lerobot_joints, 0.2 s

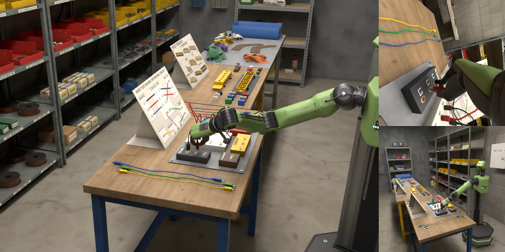R joints 28 58 82 -101 22, 419 -667 877, -46 -36 -81, 53 -84 8, 1, tips 14 36 124, 16 59 126, 7 45 63, -10 43 56. Torso joints 540. Base. Camera 1854 181 1676, -78 -48 -40, -53 85 1
{"j1.pos": 28.2, "j2.pos": 57.7, "j3.pos": 82.3, "j4.pos": -101.4, "j5.pos": 21.8, "grip.pos": 1, "thumb_x.pos": 14.1, "thumb_y.pos": 35.5, "thumb_z.pos": 124.1, "index_x.pos": 16.1, "index_y.pos": 58.5, "index_z.pos": 125.8, "middle_x.pos": 6.9, "middle_y.pos": 45.1, "middle_z.pos": 62.7, "ring_x.pos": -9.8, "ring_y.pos": 43.5, "ring_z.pos": 55.5, "t1.pos": 539.5, "forward.pos": 0.0, "left.pos": 0.0, "turn_left.pos": 0.0}

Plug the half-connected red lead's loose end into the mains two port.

{"j1.pos": 28.4, "j2.pos": 57.7, "j3.pos": 82.3, "j4.pos": -101.6, "j5.pos": 21.6, "grip.pos": 0, "thumb_x.pos": 15.7, "thumb_y.pos": 45.8, "thumb_z.pos": 121.0, "index_x.pos": 17.7, "index_y.pos": 47.5, "index_z.pos": 122.3, "middle_x.pos": 6.9, "middle_y.pos": 45.2, "middle_z.pos": 62.7, "ring_x.pos": -9.8, "ring_y.pos": 43.0, "ring_z.pos": 55.9, "t1.pos": 539.5, "forward.pos": 0.0, "left.pos": 0.0, "turn_left.pos": 0.0}
